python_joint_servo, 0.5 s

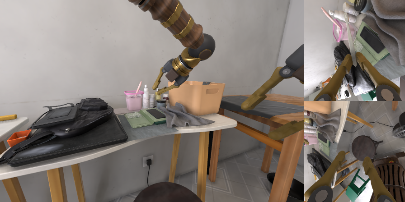R joints 108 44 74 124 74 51 -47, 458 -73 121, 41 42 -81, -57 -57 -59, 50. L joints 116 -5 32 58 -81 -83 51, 634 206 142, 27 73 -63, 15 -68 -72, 9. Torso joints 207. Camera 171 37 203, 90 38 -22, 39 -92 -1
right.servo_j([1.883, 0.761, 1.288, 2.165, 1.285, 0.888, -0.813])
right.gripper.move(0.050)
left.servo_j([2.017, -0.084, 0.565, 1.014, -1.405, -1.447, 0.891])
left.gripper.move(0.009)
torso.move(0.207)

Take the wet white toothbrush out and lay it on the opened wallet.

left.servo_j([2.059, 0.006, 0.600, 1.156, -1.360, -1.272, 1.296])
left.gripper.move(0.000)
